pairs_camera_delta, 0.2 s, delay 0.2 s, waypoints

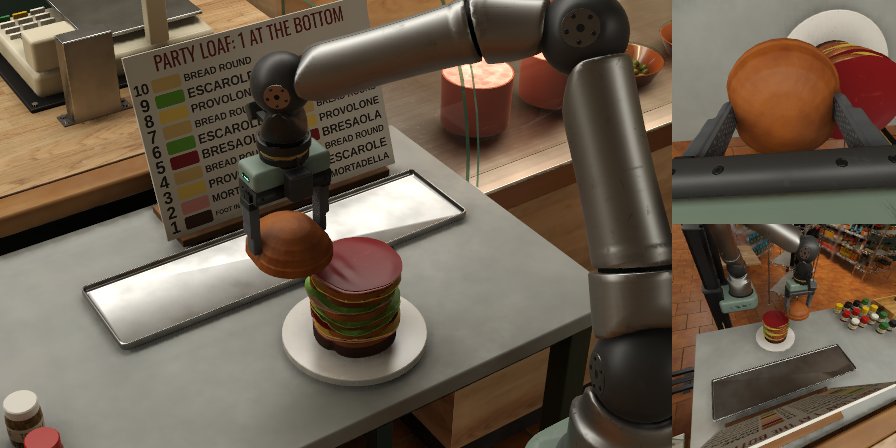R -65 11 1488, 1 82 58, 85 -31 43, 89. Camera 1070, -1 -82 -58

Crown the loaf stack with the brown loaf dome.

position x=+26 y=-3 z=+5 rotation rx=+0.0 ry=+0.4 rz=-0.2 grip=-1
